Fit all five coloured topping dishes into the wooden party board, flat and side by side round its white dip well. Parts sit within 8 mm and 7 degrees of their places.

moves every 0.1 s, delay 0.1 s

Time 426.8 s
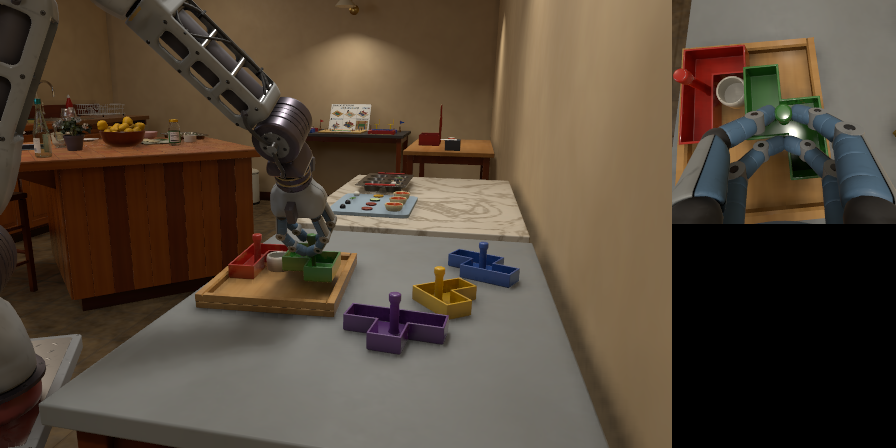C514 R487570494512584552598500478012t519486646i518514646m482505643r482495643e409459435

R500506500
R500505500
R500505500
R500505499
R500506499
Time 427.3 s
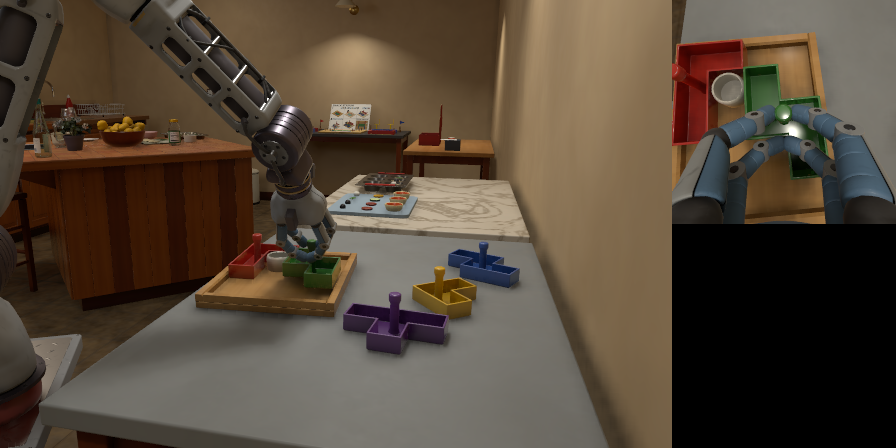C514 R487573494512584552598500478012t519486646i518514646m482505643r482495643e411460436

R500506500
R500505500
R500505500
R500499500
hold
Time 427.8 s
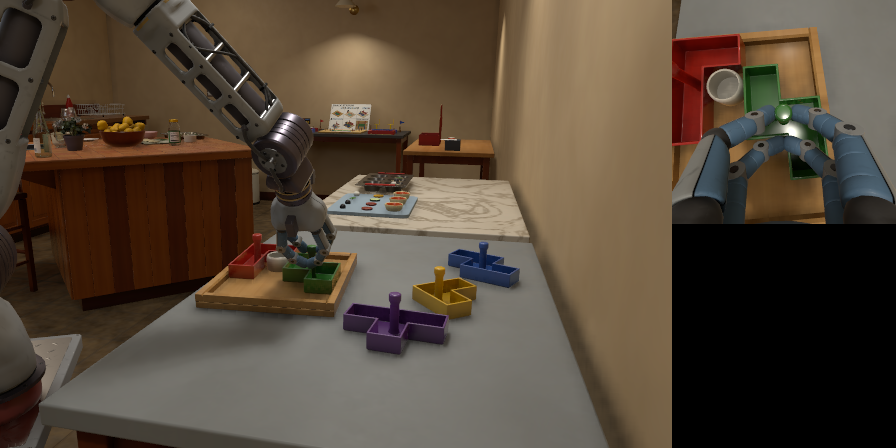C514 R487576494512584552598500478012t519486646i518514645m482505643r482495643e413460436

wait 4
R500500500t500514494i500480491m500488494r500512494
R500501500t500505498i500492497m500495498r500505498
Rt500499500i500500501m500501500r500499500
Ri500501500
hold
Rt500499500i500501500m500501500r500499500
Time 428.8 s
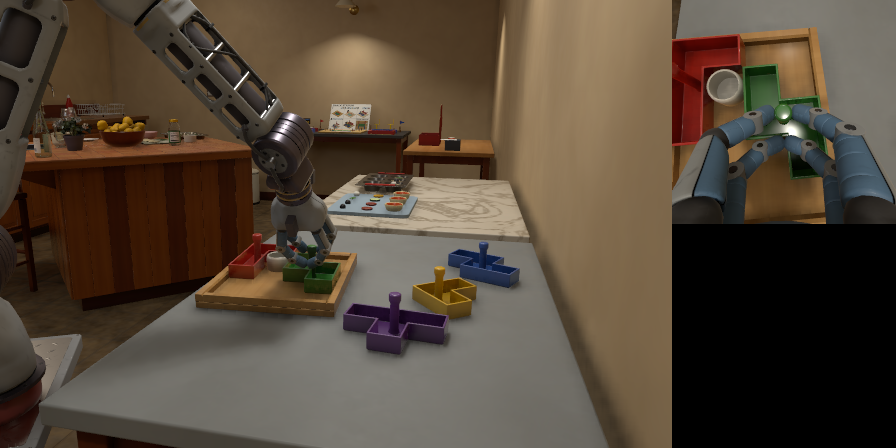C514 R487576494512584552598500478016t519484646i518516646m482507643r482493643e412460436

Rt500498500i500502500m500502500r500498500
Rt500493500i500507500m500509501r500491501
Rt500492500i500509500m500513502r500487502
Rt500495500i500506500m500513502r500487502
Rm500509502r500491502
R500497500t500499500i500502500m500507501r500493501
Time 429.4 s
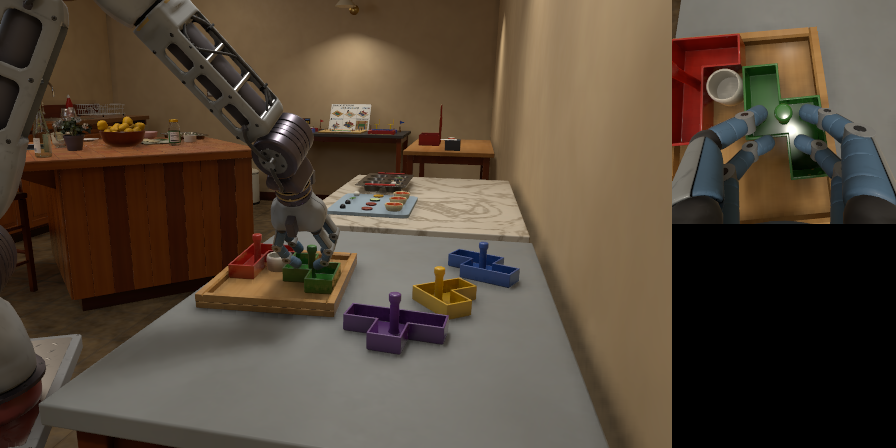C514 R487576494512584552598500478032t519476646i518524646m482520645r482480645e412460436

R501491499t500498500m500504501r500496501
R507484497499498500500m500503501r500497501
R520479493497494501500
R533480487495490501500
R543488483494487501500
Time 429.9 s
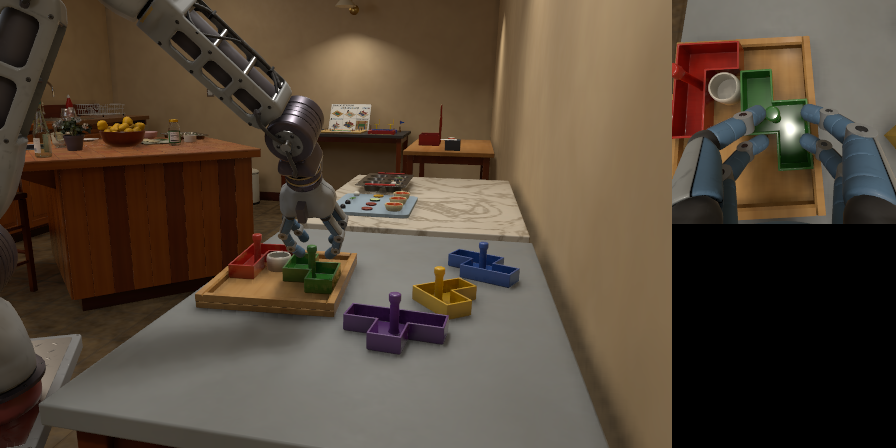C514 R492569492509586550599500483036t519474646i518526646m482526647r482474647e412460435

R548496481494486501500
R551500482493485501500
R551499482493484500500
R550499482493485499500
R550499481494485498500
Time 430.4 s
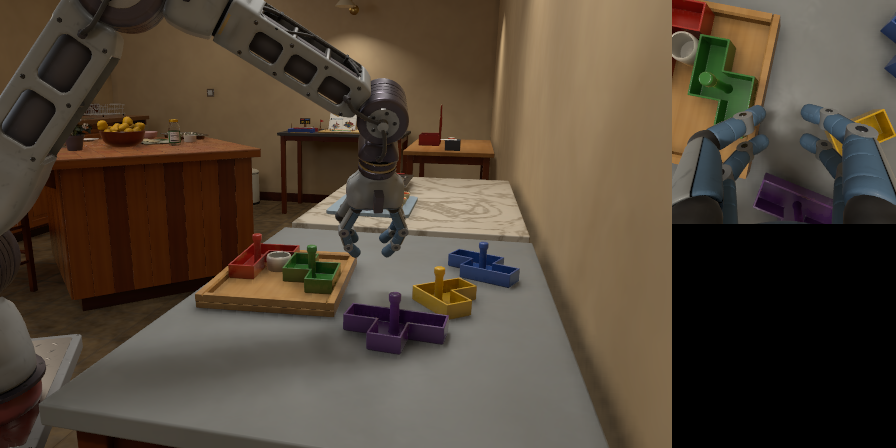C514 R517567483495591541599500510036t519474646i518526646m482526647r482474647e433470436

R550498483494485498500
R547499484494486499500
R541499486494487498500
R532499489496490498500
R522499493497494498500
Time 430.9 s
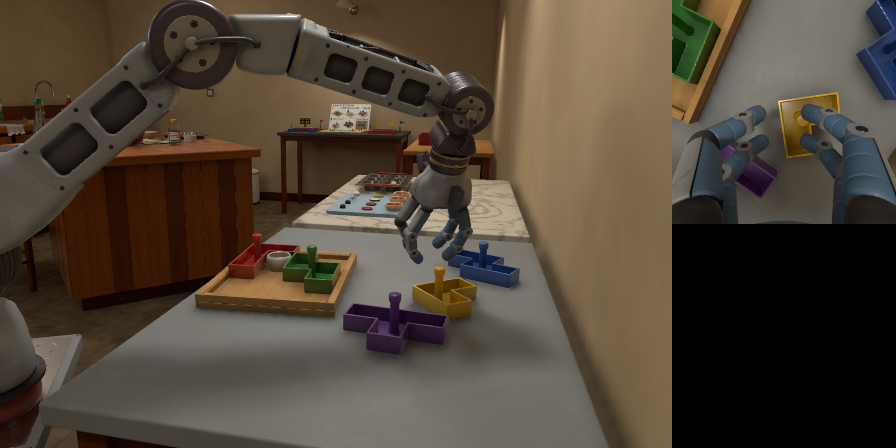C514 R541567474489595528593500536036t519474646i518526646m482526647r482474647e456492438

R512500496499497499500
R505500498
hold
hold
hold
R503509503t500502501i500498501m500498500r500502500
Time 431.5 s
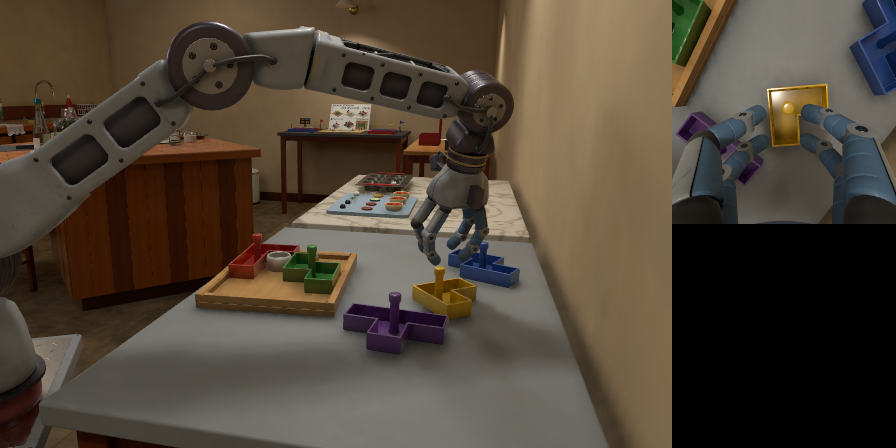C514 R544566473489596527592500539036t519474646i518526646m482526647r482474647e459495438

R506519505t500502500i500496500m500495499r500505499
R505525504t500508498i500487497m500486496r500514496
R501522501t500502500i500498500m500498500r500502500
R500519500t500504501i500498501m500498501r500502501
R500513500t500502501i500500501
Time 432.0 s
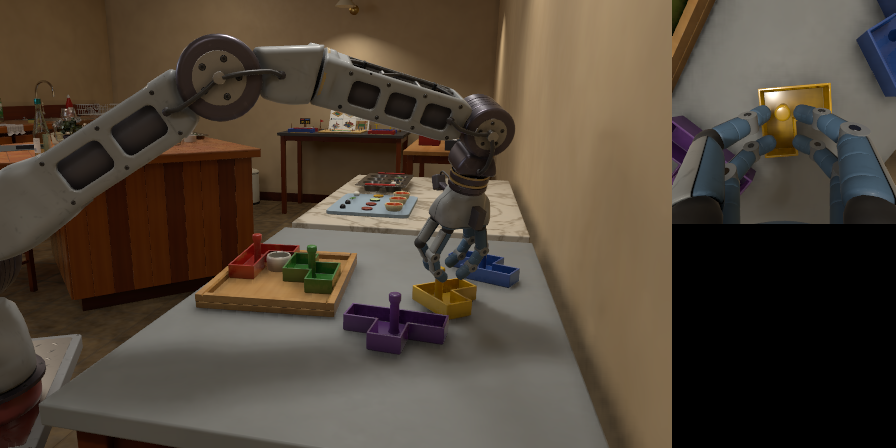C514 R546576474489596527592500539024t519479646i518519646m482518645r482482645e461499439

R500507500t500504498i500493498m500494498r500506498
Rt500501500i500499500m500499500r500501500
Rt500504499i500496499m500496499r500504499
Rt500509498i500489497m500490497r500510497
Rt500515494i500480491m500480491r500520491
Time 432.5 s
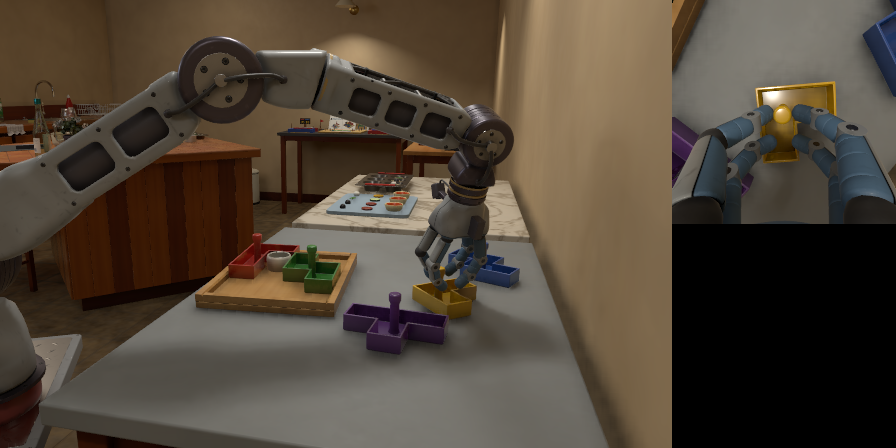C514 R546579474489596527592500539017t519483646i518516646m482515645r482485645e462499439

Rt500516493i500477489m500479490r500521490
Rt500517493i500476489m500485493r500515493
R500499500
R500495500
R500491500
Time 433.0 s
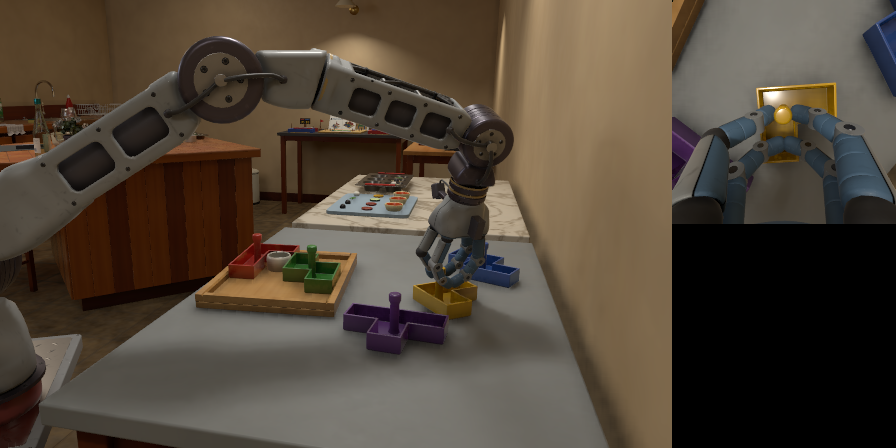C514 R546579474489596527592500538013t519485646i518514645m482505642r482495642e462499439

R500484500
R500480500
R500484499
hold
hold
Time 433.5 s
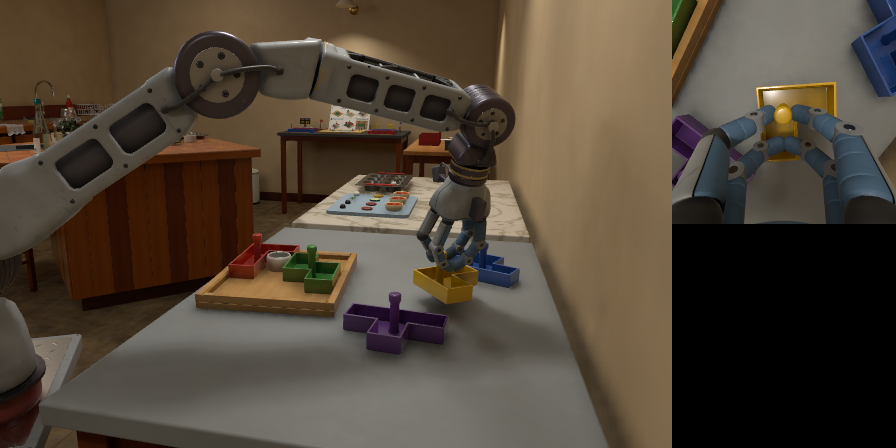C514 R546571474489596527592500539013t519485646i518514646m482505642r482495642e461498439

hold
R498496502500502500500
R495493504499505500500
R490490507499510500500
R485491510500515500500
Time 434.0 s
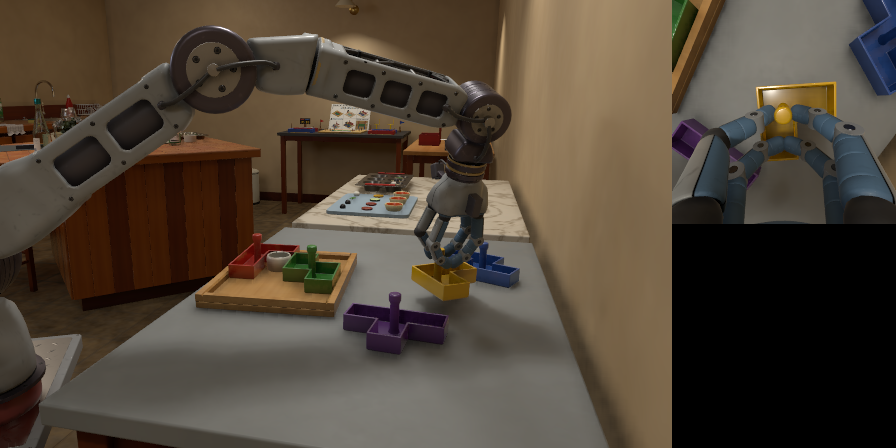C514 R545570475490596527594500534013t519485646i518514646m482505642r482495642e459496439

R482492512500518500500
R481495513500519501500
R481496514500520501500
R481496514500520500500
R481497515500520500500
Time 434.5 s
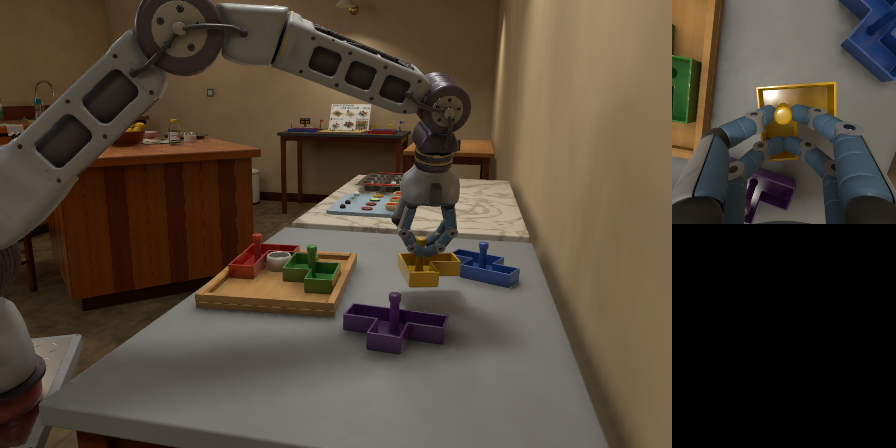C514 R535567481499596529600501501013t519485646i518514646m482505642r482495642e449484440

R481498514499520500500
R481498515499520500500
R481497515500519500500
R481498515500519501500
R481498515500520500500
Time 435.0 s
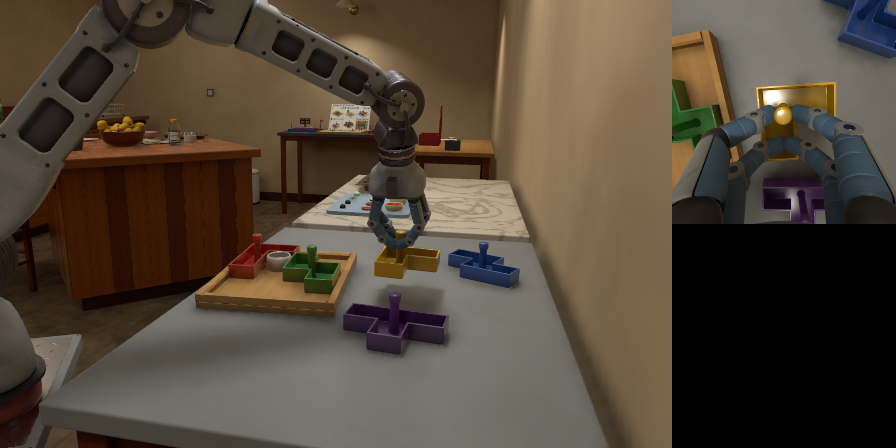C514 R526566489508596526594501467013t519485646i518514646m482505642r482495642e437475443

R482498516500520500500
R482498516500520500500
R482499517500520500500
R481499517500520500500
R482500517500520500500
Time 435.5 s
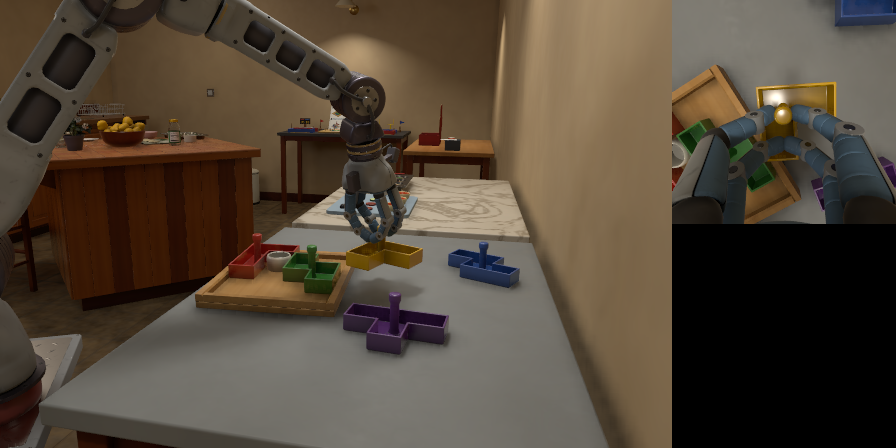C514 R517566497517596521577501436013t519485646i518514646m482505642r482495642e427469446

R483499517500520500500
R483499517500520501500
R483499517500520501500
R483499517499520500500
R483499518499520500500
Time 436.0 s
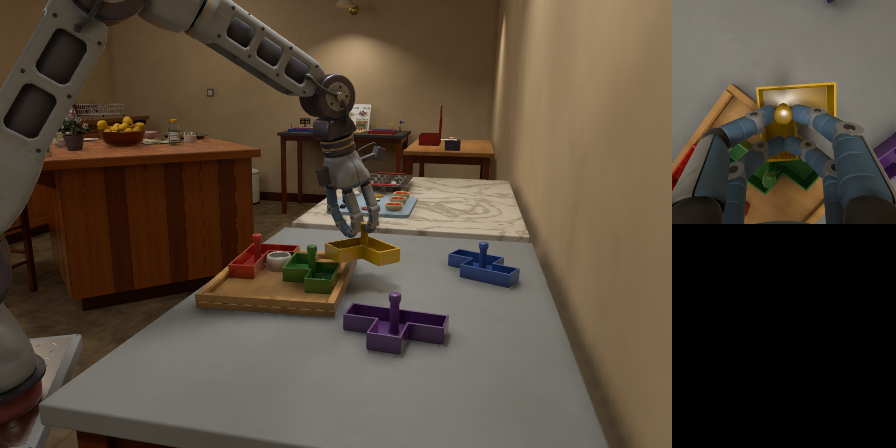C514 R508566505522596514549501413013t519485646i518514646m482505642r482495642e421467450

R483500518500520500500
R483500518500520500500
R484499518500520500500
R484500518500520500500
R485500517500520500500
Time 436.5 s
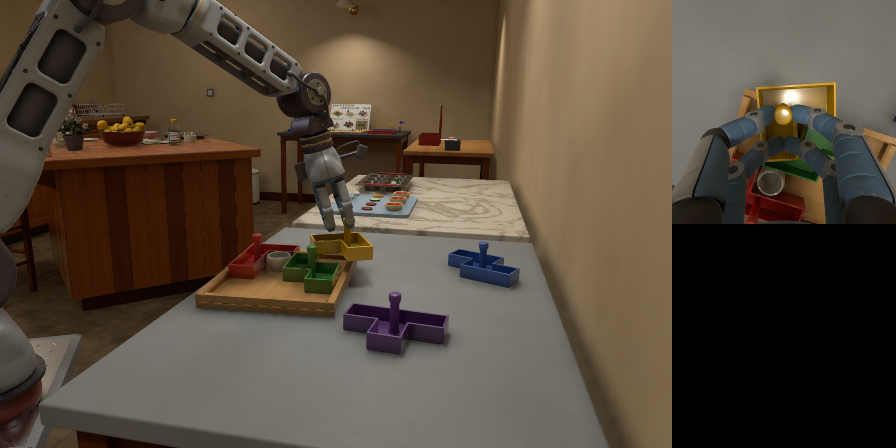C514 R499565514526597504516500401013t519485646i518514646m482505642r482495642e416467455

R485500517500519500500
R487499516500517500500
R489499513499515500500
R493499509499511500500
R496500506500506500500
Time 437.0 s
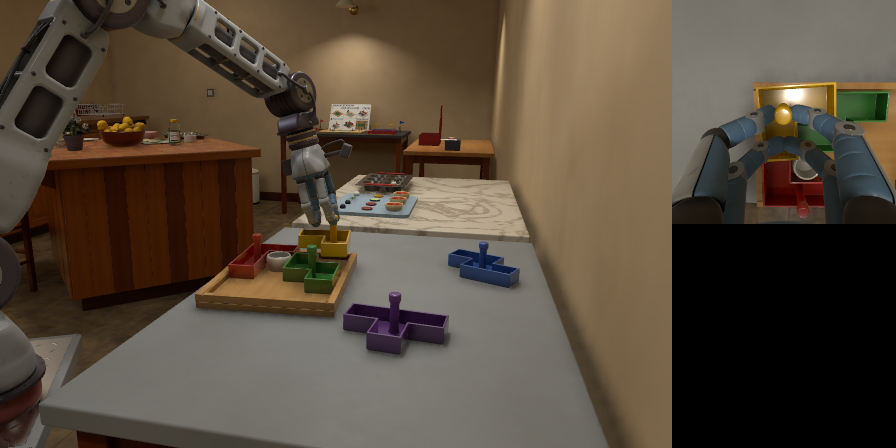C514 R492565522526596495485499401013t519485646i518514646m482505642r482495642e415468461

R498500502
R499500501500501500500
hold
hold
hold
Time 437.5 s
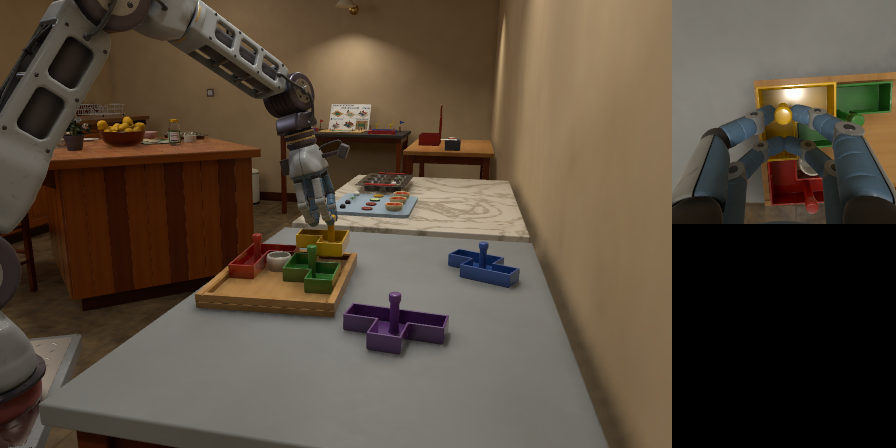C514 R492566523526596494482499402013t519485646i518514646m482505642r482495642e415469463

R499500500
R498501500500501500500
R498502500
R499502500
R500503500
R500505500
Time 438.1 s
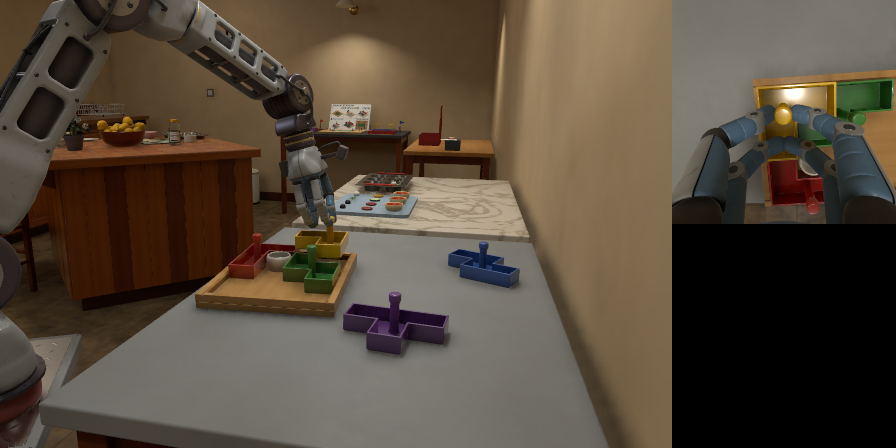C514 R491567523526596494481499402013t519485646i518514646m482505642r482495642e415469463

R500506500
R500505500
R500505500
R500506500
R500506500
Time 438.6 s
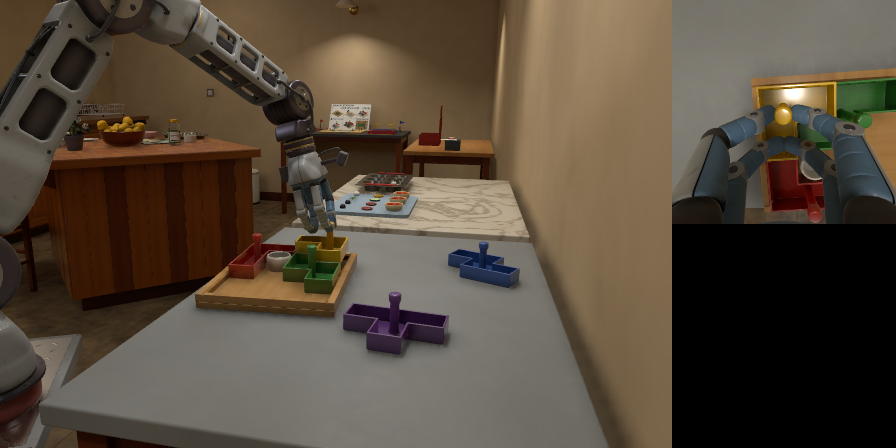C514 R491570523526596494481499402013t519485646i518514646m482505642r482495642e415470464

R500505500
R500505500
R500506500
R500506500
R500506500
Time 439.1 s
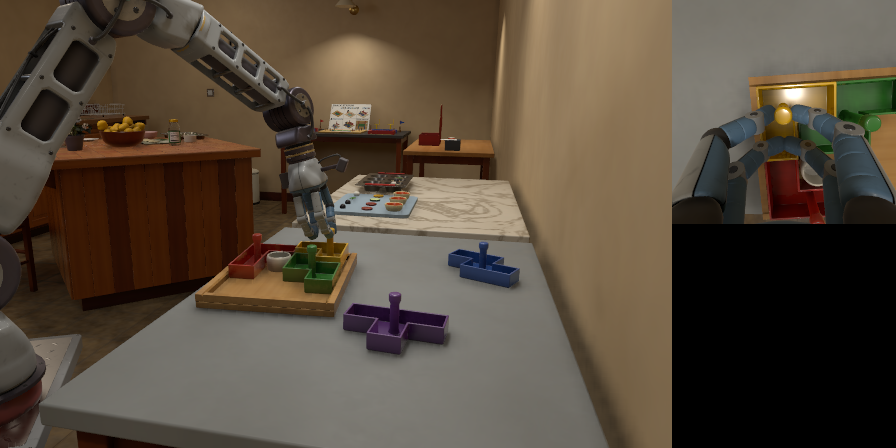C514 R491573523526596494481499402013t519485646i518514646m482505642r482495642e416470465

R500505500
R500505500
R499505500
R499505500
R500499500
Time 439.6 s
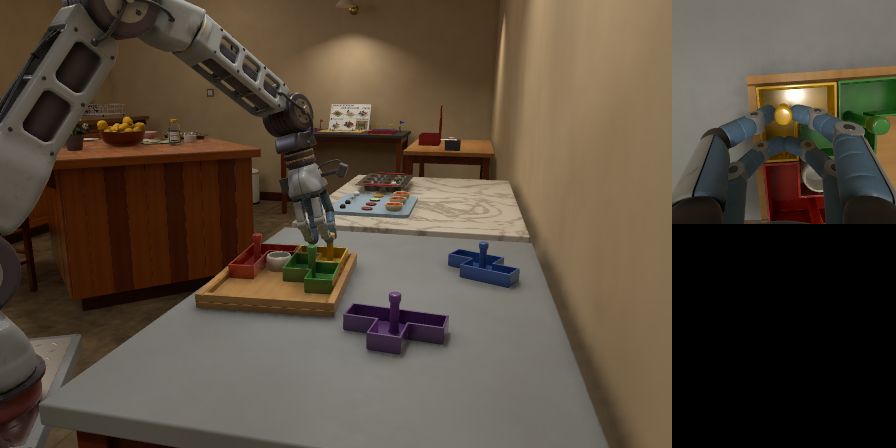C514 R491575523526596494481499402013t519485646i518514645m482505642r482495642e417471465

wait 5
R500501500t500511496i500484493m500491496r500509496
Rt500503499i500496499m500498499r500502499
Rt500499500i500501500m500501500r500499500
hold
Rt500499500
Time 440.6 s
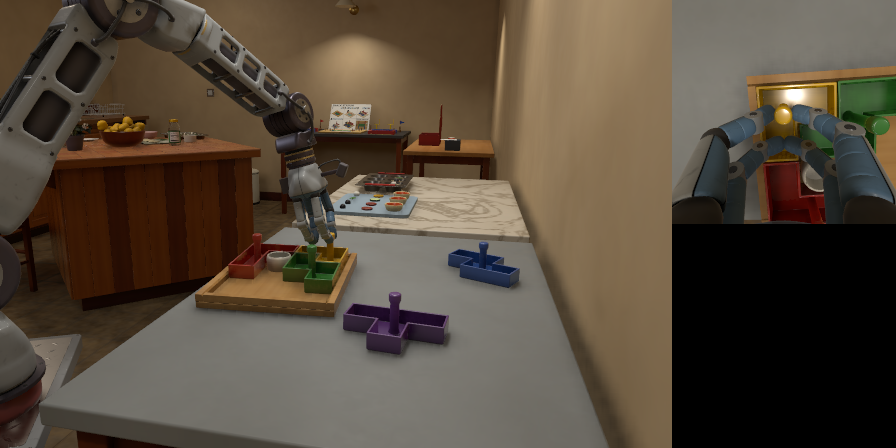C514 R491575523526596494481499402016t519484646i518516646m482507643r482493643e417471465

R500501500i500501500m500501500r500499500
Rt500496500i500503500m500503500r500497500
Rt500491500i500508500m500511502r500489502
Rt500492500m500513503r500487503
Rt500497500m500512503r500488503
Rm500508502r500492502
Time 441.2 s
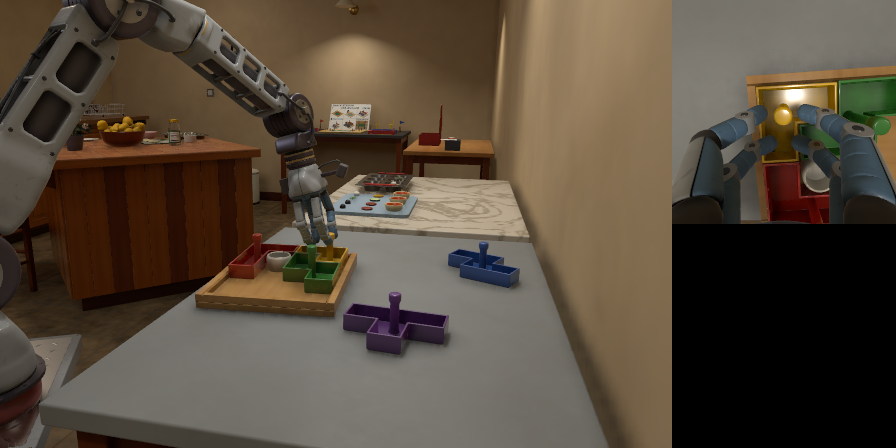C514 R491575523526596494481499402032t519475646i518523646m482518645r482482645e417471465

R500496500t500499500i500503500m500506501r500494501
R501490500i500502501
R509482499500499499500
R522476498500499497500r500498500
R537478497499499495500m500501500
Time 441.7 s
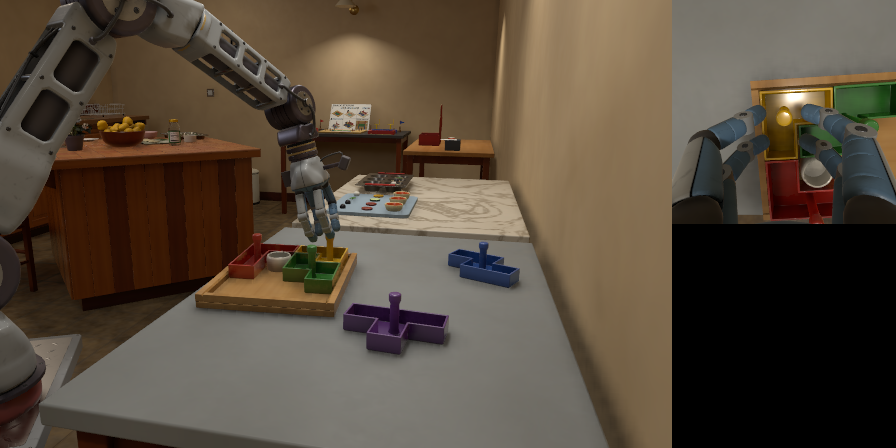C514 R494570523527596494481499402036t519474646i518526647m482525646r482475646e416470465

R548488497499498494500
R554498497499498493500
R555501496499498492500
R555502496499498492500
R556502496499497492500
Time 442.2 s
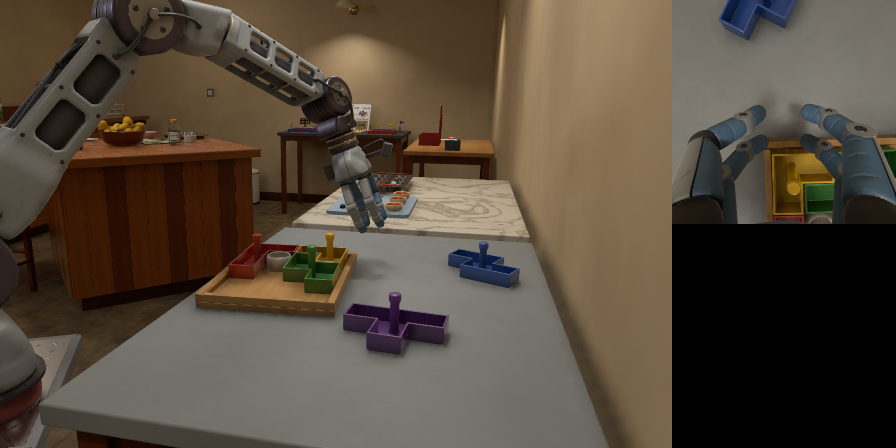C514 R519566521537593494484500401036t519474646i518526647m482526646r482474646e426476466

R556502496499498492500
R555501496499498492500
R555501496499498492500
R555501496499498492500
R551502496499498493500
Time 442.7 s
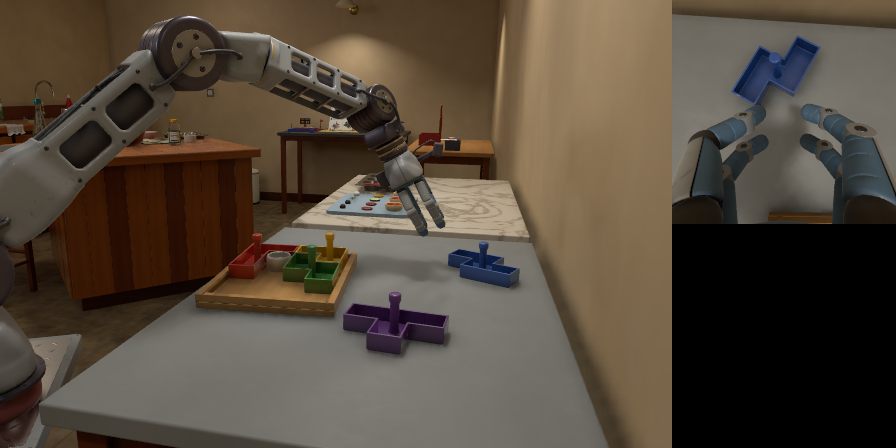C514 R551567519550586494488500401036t519474646i518526647m482526646r482474646e444493470

R544501497500498494500
R534501498500498495500
R523500499500499496500
R512500499
R505500499
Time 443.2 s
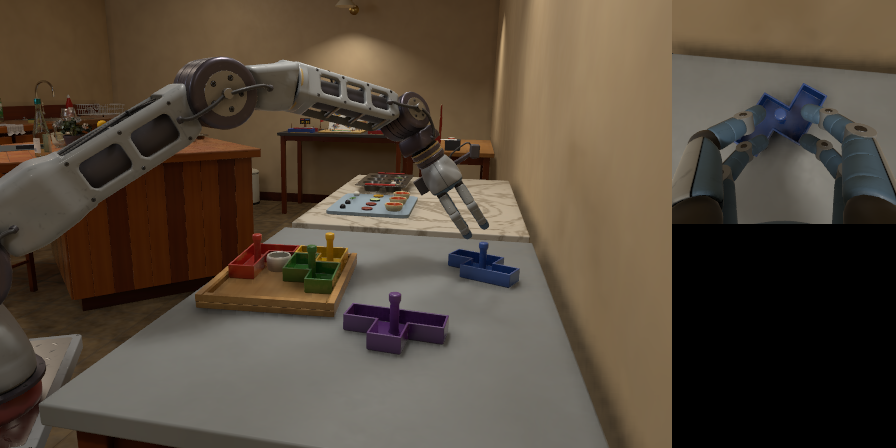C514 R567567518556583495491500400036t519474646i518526647m482526646r482474646e452503471

hold
hold
hold
R501509503t500502500i500498499m500498500r500503500
R502519505t500503499i500494498m500495499r500505499
R502526504t500500501i500498500m500499500r500500501
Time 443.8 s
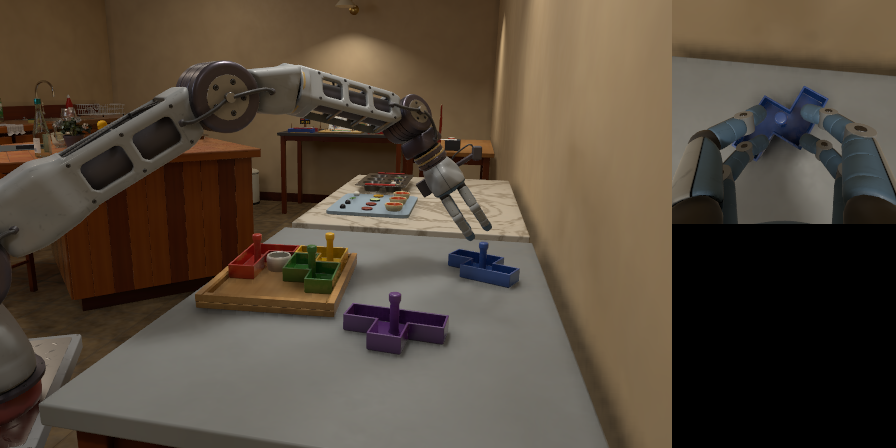C514 R568569519556582495491500400034t519475646i518525646m482525646r482475646e453505471

R500524501t500503501i500497501m500498501r500502501
R500520500t500503501i500497501m500497501r500504501
R500513500t500505500i500495500m500496500
R500507500t500503499i500496499m500496499r500504499
Rt500509497i500489496m500489496r500511496
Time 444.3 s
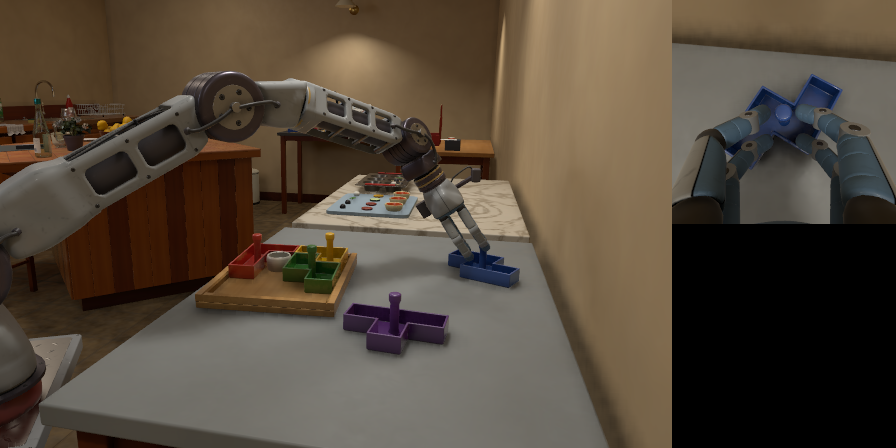C514 R568579519557582495491500400024t519480647i518519647m482520647r482480647e454508472

Rt500501500i500499500m500499500r500501500
Rt500503499i500495499m500496499r500506499
Rt500509497i500487495m500489496r500512496
Rt500516493i500478489m500479490r500522489
Ri500478489m500481491
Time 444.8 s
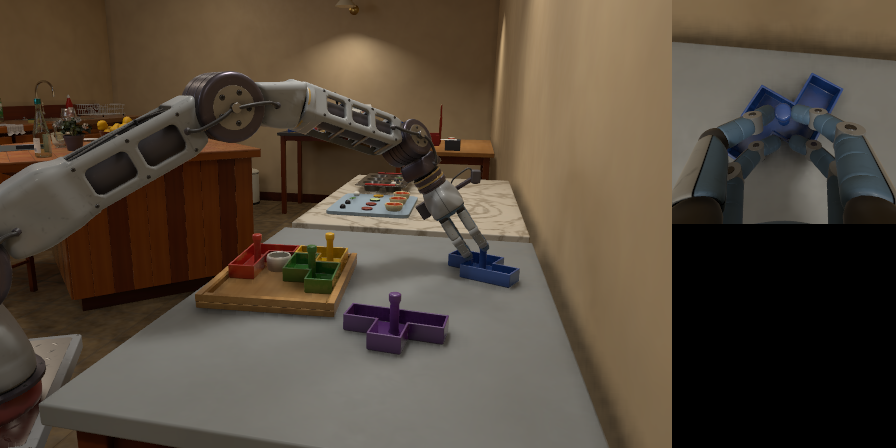C514 R568579519557582495491500400013t519485645i518514645m482507642r482495642e455509472

Rt500516493i500477489m500486494r500514493
Rr500513494
R500499500i500477490
R500495500
R500491500
R500483500
R500480500
